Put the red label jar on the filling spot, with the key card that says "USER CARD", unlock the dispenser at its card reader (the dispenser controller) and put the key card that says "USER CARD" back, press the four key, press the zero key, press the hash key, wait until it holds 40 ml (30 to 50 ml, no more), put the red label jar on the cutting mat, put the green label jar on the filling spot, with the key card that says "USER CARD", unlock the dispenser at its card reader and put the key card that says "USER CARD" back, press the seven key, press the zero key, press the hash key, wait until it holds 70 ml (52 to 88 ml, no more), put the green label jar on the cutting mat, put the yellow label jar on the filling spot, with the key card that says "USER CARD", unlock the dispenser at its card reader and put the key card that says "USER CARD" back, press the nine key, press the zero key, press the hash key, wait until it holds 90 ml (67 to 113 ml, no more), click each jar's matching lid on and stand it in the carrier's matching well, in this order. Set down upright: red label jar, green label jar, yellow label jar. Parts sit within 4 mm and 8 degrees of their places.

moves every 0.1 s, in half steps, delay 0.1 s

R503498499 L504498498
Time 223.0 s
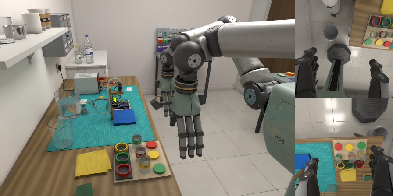C525 R523609458500600499521499402126t500425645i523574647m500574647r477574647e592522486 L524588367500600500479500598126t500576645i523426647m500426647r477426647e590510320

R503494499 L504496498
R503486499e497488498 L503486499e498490503
R502474497e496476500 L503474499e496478502
R502462497e496464500 L504464498e496466502
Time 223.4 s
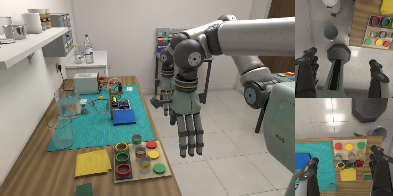C525 R523607458500600499521499402126t500425645i523574647m500574647r477574647e592521486 L524586367500600500479500598126t500576645i523426647m500426647r477426647e590509320

R504454498e497458498 L504456498e500460504
R503446499e500454496 L504446498e502456508
R503446499e500454496 L503446499e502458508
R504452498e498456496 L503452499e499460506
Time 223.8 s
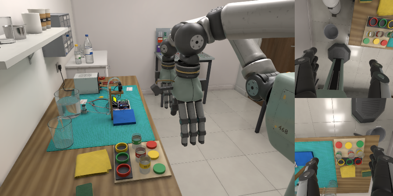C525 R523596458500600499521499402126t500425645i523574647m500574647r477574647e592509486 L524575367500600500479500598126t500576645i523426647m500426647r477426647e591498321

R504458498e496460500 L502458497e498462503
R503460499e496462500 L502460497e496462502
R503460499e496460500 L502460497e496462502
R504456498e497458498 L503458499e498460503
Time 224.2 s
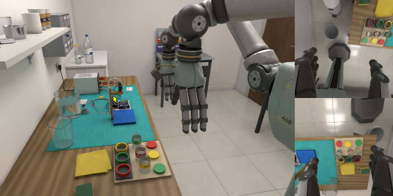C525 R523588458500600499521499402126t500425645i523574647m500574647r477574647e592503486 L524567367500600499479501598126t500576645i523426647m500426647r477426647e591492321

R504456498e497458498 L503456499e498460503
R504454498e497458498 L504456498e498460503
R503456499e496460500 L504458498e496462502
R501458498e496460500 L504460498e496462502
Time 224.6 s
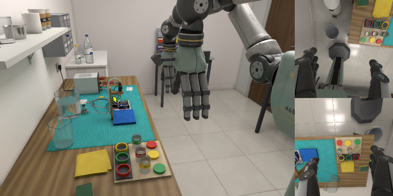C525 R523579458500600499521499402126t500425645i523574647m500574647r477574647e592494486 L524558367500600499479501598126t500576645i523426647m500426647r477426647e591482321

R501460498e494460499 L503458499e498462503
R504458498e496460500 L503458499e498462503
R504458498e497460498 L504458498e498462503
R504458498e497460498 L504458498e498462503
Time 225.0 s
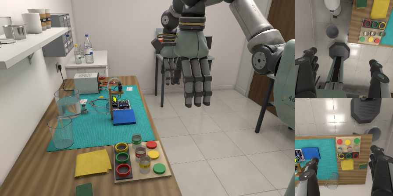C525 R523570458500600499521499402126t500425645i523574647m500574647r477574647e592485486 L524549367500600500479500598126t500576645i523426647m500426647r477426647e591474320

R504464498e495462501 L504464498e495464501
R504474498e492468502 L504476498e489470498
R503488499 L502488497e493484500
hold
